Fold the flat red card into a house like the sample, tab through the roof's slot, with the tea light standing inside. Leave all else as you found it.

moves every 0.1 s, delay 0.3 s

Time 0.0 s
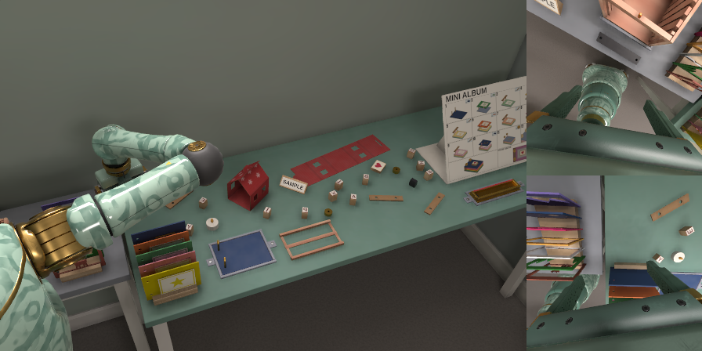C544 R411748477500600501582500558110e470676438 L334751408499600500581500558110e267689384

hold
B499499500
B495497499
B490494498
B485490497
B481487496
B476484495
B473482494
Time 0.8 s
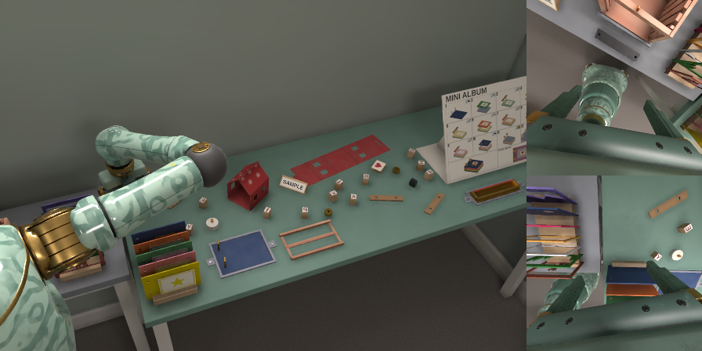C544 R415748475500600500582500558110e472676437 L337751407499600500581500558110e269689383

R501499499 B469480493
B466478493
L501499499 B464476492
B463475492
B462475492
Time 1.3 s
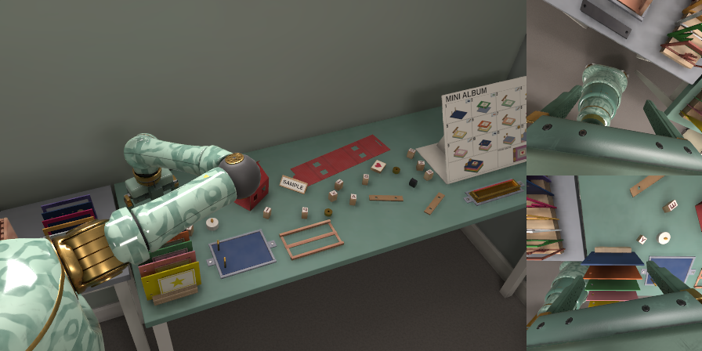C544 R434748468500600500583500556110e490676429 L355751401499600500583500556110e285689379

B462475492
B461475491
B461475492
B464476492
B466477493
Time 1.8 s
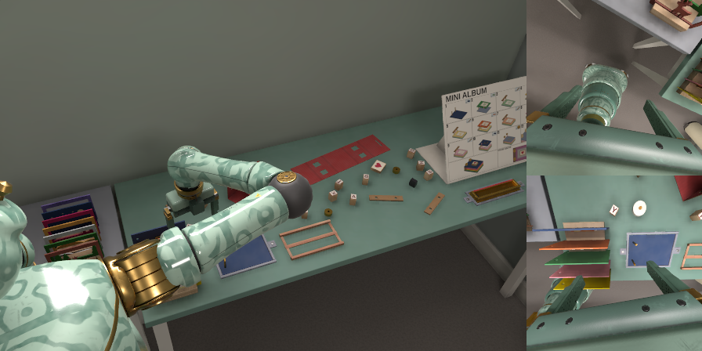C544 R461748457500600500585500553110e515676416 L380751393499600500584500554110e309689373

R499500500 B469479493
B471481494
B475484495
B479487496
B484490496
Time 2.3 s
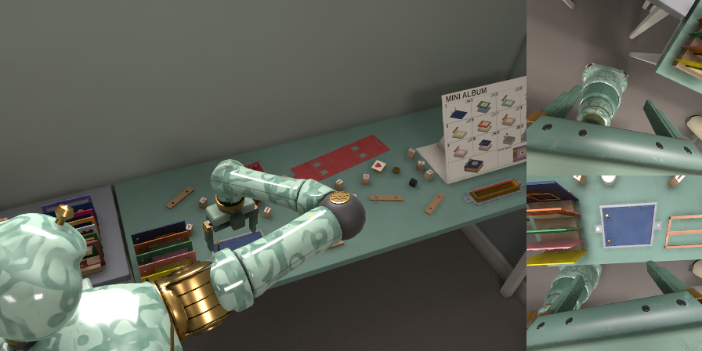C544 R486748445500600501586500551110e539676403 L403751384499600500586500551110e332689366

B489493497
B494495499
hold
B501497499
B502493498
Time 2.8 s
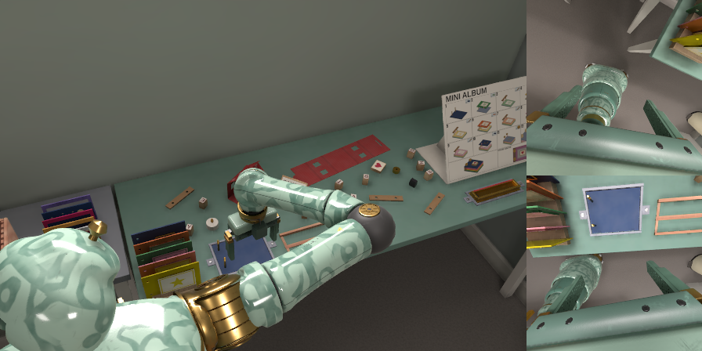C544 R497748439499600501587500549110e552676396 L414751379499600501587500550110e344689362

B503488498
B503484497
B504480495
B506476495
B507473495
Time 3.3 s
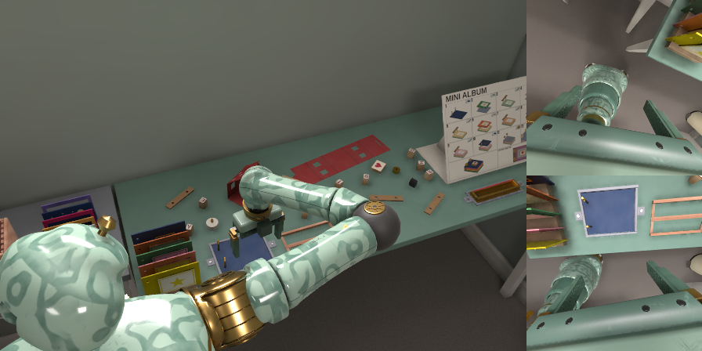C544 R501748442500600501587500549110e555676397 L417751382499600501587500549110e347689364

B507469493
B508465492
B509462492
B510459492
B511455491
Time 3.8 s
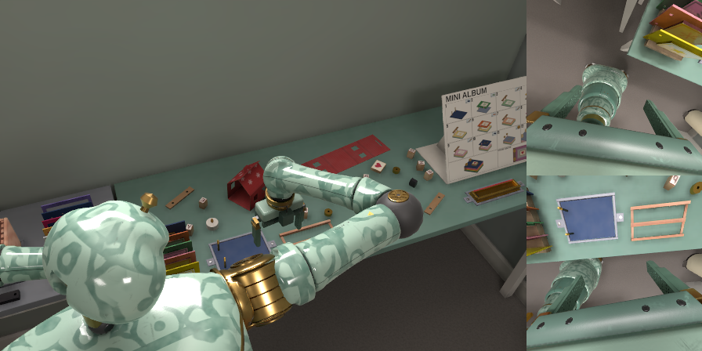C544 R515748451500600501588500547110e567676404 L430751393499600501588500547110e359689376

B511453490
B511451489
B512447489
B512446489
B513444488
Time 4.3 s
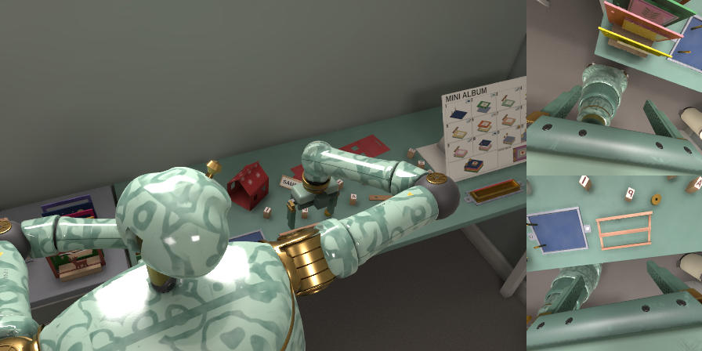C544 R538748465500600501590500544110e588676416 L451751410499600501590500544110e379689395

B513444488
B514442488
B514441488
B513441487
B513441487
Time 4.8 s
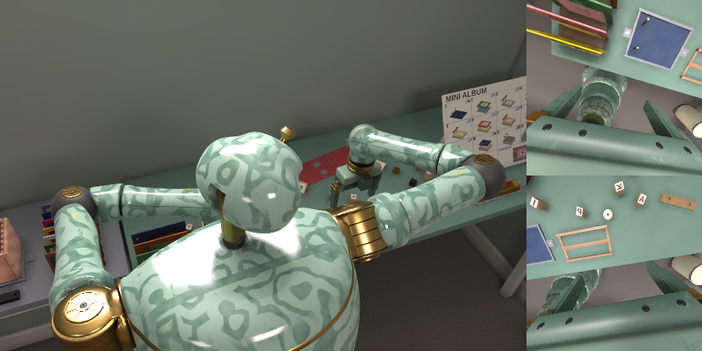C544 R572748483500600501592500539110e621676433 L482751432499600501592500540110e411689423

B514441488
B514441488
B513442488
B513443488
B513444488
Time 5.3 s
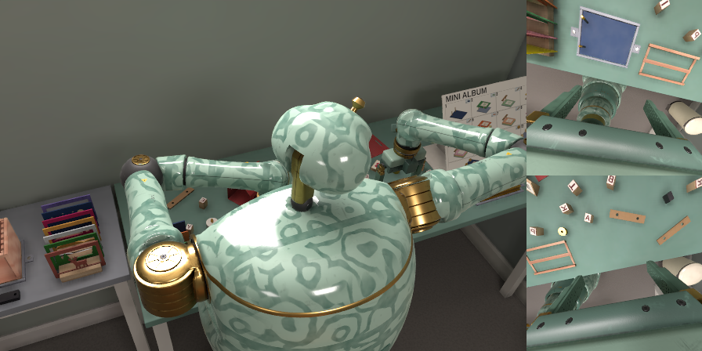C544 R602748497500600501594500535110e646676444 L510751451499600501593500536110e436689442

B512446488
B512448489
B512451490
B511453490
B510455491
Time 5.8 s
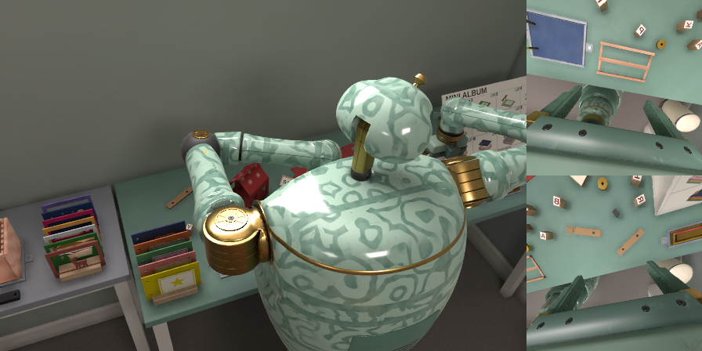C544 R637748512500600501595500531110e681676458 L543751470499600501595500531110e471689468

B510458491
B509462492
B508465493
B507469494
B507472494
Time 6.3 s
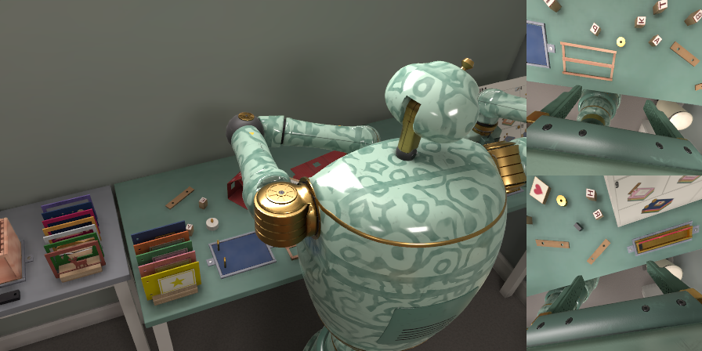C544 R662748522500600501596500527110e705676466 L567751483499600501596501528110e495689483

B506476494
B505480495
B504484497
B503488498
B502492498
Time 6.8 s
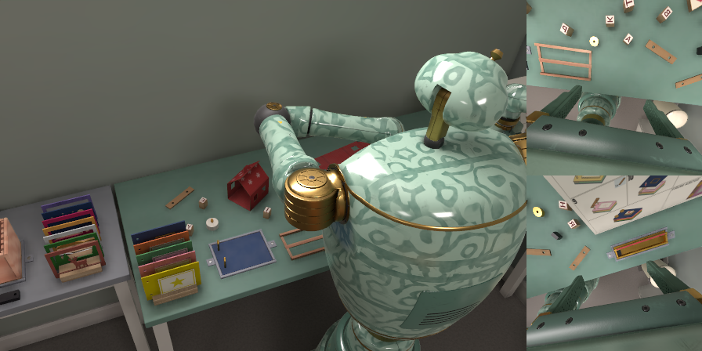C544 R677748527500600501597500525110e717676470 L580751490499600501597501526110e508689491

hold
hold
hold
R482497499500491500500 L491498514500507500460
R465496498500482500500 L482496530501515499460
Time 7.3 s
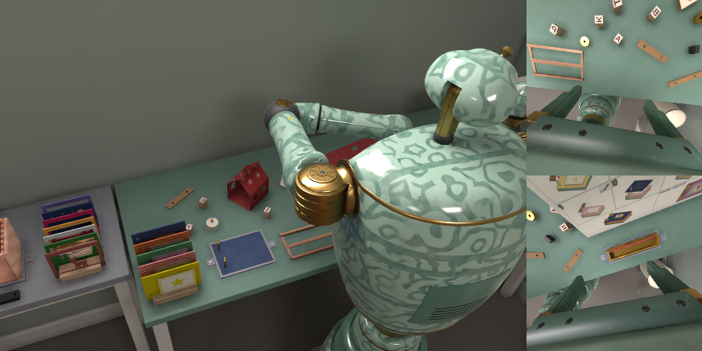C544 R682748529500600501597500524110e723676472 L585751493499600501597501525110e514689494

R455495498500477500500 L475495539501519499465
R451494498500474500500 L471494540501521499500e478508491
R450494499500473500500 L467493536501523499500e475509489
R450494502500472500500 L461493529501525499500e472507487
R451494508500471500500 L455494517501526500500e467506483
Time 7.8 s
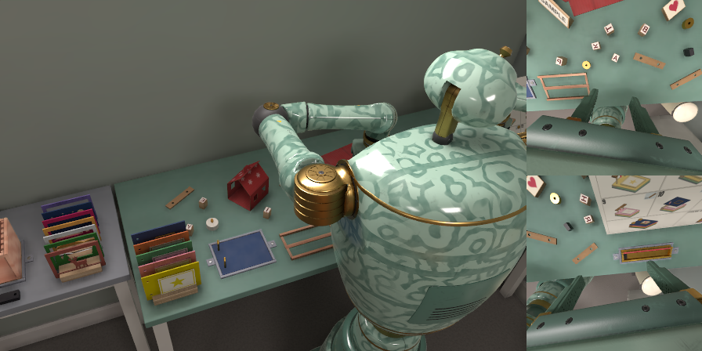C544 R666746528500600500587500550110e720683478 L576749506500600501600500503056e507690492

R453494514500471500500 L452494505502525500500
R456494520500471500500 L451494494502523499500
R460494527501471500500 L452494487501522500500
R465494533501472500500 L453495483500521500500
R469494538500473500500 L453495482500520500500
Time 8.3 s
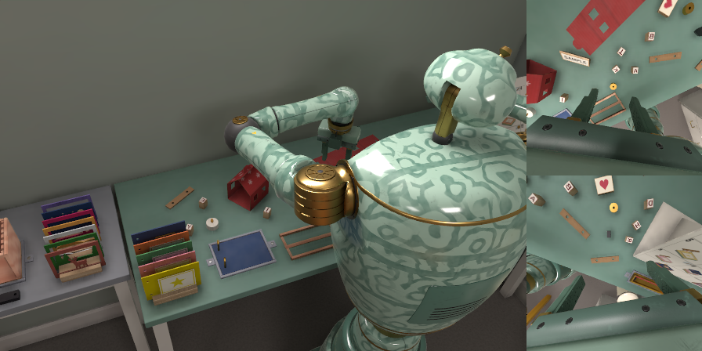C544 R637743534500600500543500590110e700701502 L550745515503600502589498454056e485694480

R473495542500475500500 L453495481501520500500e468503461
R476495543501476500500 L454495481501520500500
R478495544501476500500e456507516 L454495481500520500500
R478495545501476500500 L454495482500520500500
R480496541501478500500e456496513 L453495482500520499500
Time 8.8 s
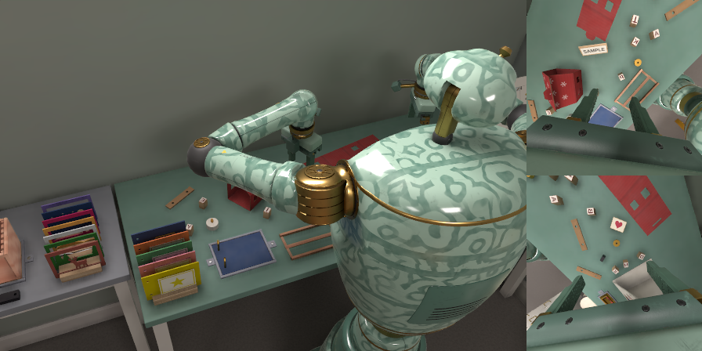C544 R620740555500600499492501600110e677705516 L524742505504600502564499423056e466695459

R482495537501480500500e461490511 L453495482501520499500
R486496531501484500500 L453495481501520500500
R489498524501488500500 L453495481501520500500
R495499514501493500500 L453494482500520500500
L454495482500520500500
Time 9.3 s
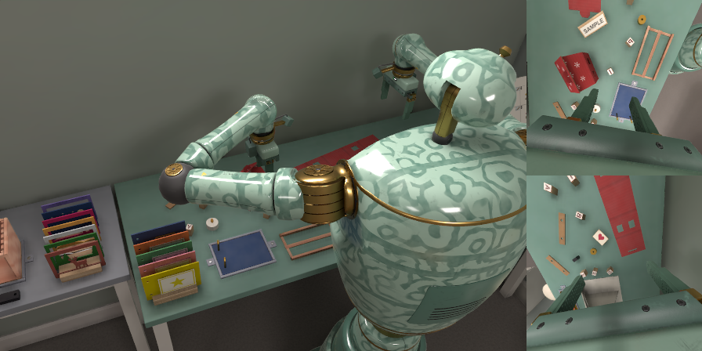C544 R610738575500600499456501590110e657703522 L501740496506600501535499406056e457692440

L458495483501519500500
L462495484501517500500
L466496487501514500500
L474497490500511500500
L486498494500507501500
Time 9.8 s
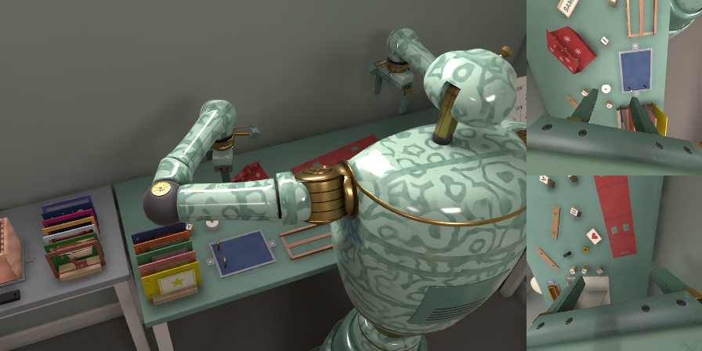C544 R608737580501600499448501585110e649701523 L476737486507600500499500400056e453685419

L496499498
hold
hold
hold
hold
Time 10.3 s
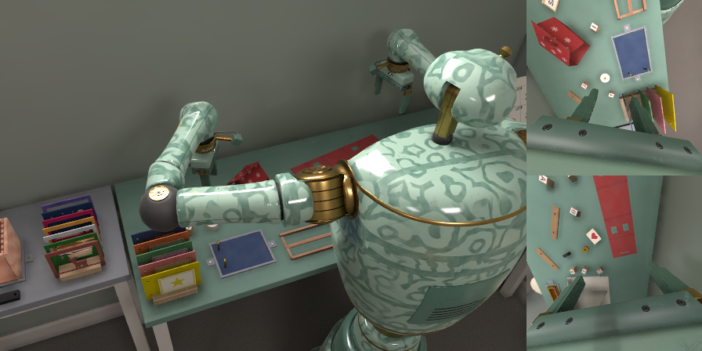C544 R608738580500600500448500586110e649701523 L467736483507600499485500401056e453681412

hold
R501499500 L501500500
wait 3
R500502499 L500501500
R500507499e504506502 L500507500e500507501
R500515500e507512504 L500514500e499515501
R501522501e508517506 L501520500e499520501
R500526501e508520505 L500525500499500499500e499521501
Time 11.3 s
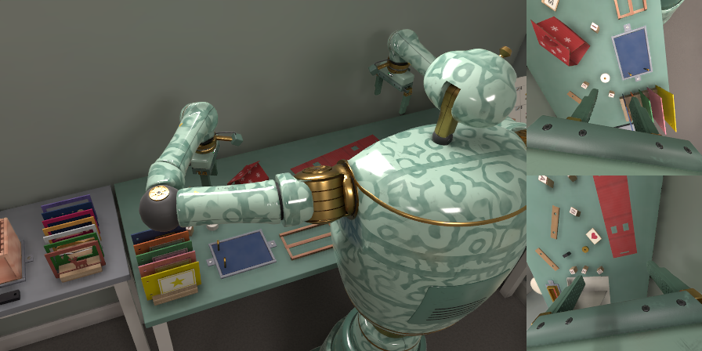C544 R608738580500600500448500586110e649701523 L467737483507600499485500401056e453682412

R500526500e507521505 L500526499e499520501
R500522499e507519505 L500522499e499517500
R500519499e507518505 L500520500e499516500
R500518500e506517506 L500519500e499515500
R500518500e506517506 L500518500e499515500
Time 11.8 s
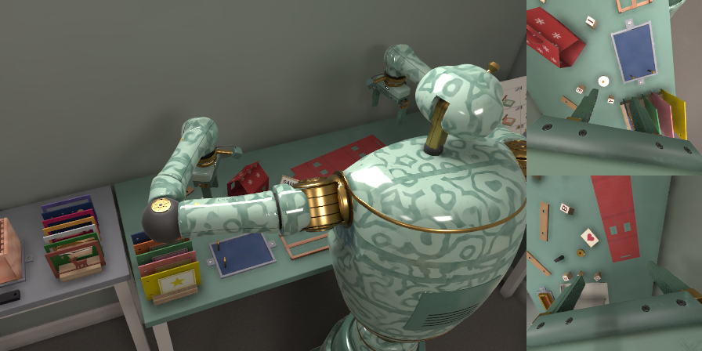C544 R608752580501600500448500586110e653710526 L467750483508600498485499401056e452692413

R501519499e507517506 L500518499e499514500
R500518499e507516506 L501519499e499513500
R501517500e507514506 L500518500e499511500
R501516499e507513506 L500516499e500509499
R500512499e508510507 L501513499501500500500e500507499
